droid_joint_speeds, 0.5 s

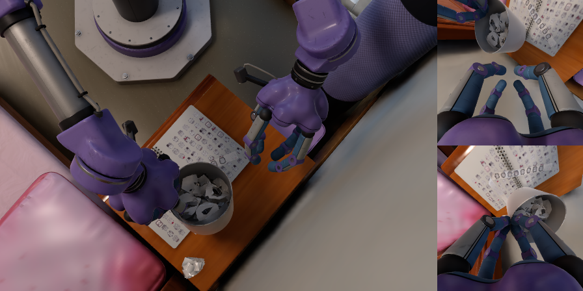R joints 38 -11 33 15 -66 -14, 722 -84 190, 25 13 -96, 74 62 28, 2, tips 0 -9 179, 11 2 179, 1 12 179, -11 0 178. L joints 21 2 57 60 -61 0, 711 138 220, 48 -52 -71, -87 -20 -44, 31, tips 0 25 179, 26 0 179, 1 -25 179, -25 0 179. Camera 786 12 1050, -15 5 -99, 36 93 -1

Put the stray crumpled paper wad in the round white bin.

[-0.18, 0.04, 0.21, -0.22, 0.50, -0.32, 1.00, 0.000, 0.012, -0.012, -0.018, 0.000, -0.022, -0.002, -0.018, -0.022, 0.016, 0.000, -0.020, 0.00, 0.00, 0.00, 0.00, 0.00, 0.00, 0.84, 0.000, 0.000, 0.000, 0.000, 0.000, 0.000, 0.000, 0.000, 0.000, 0.000, 0.000, 0.000]
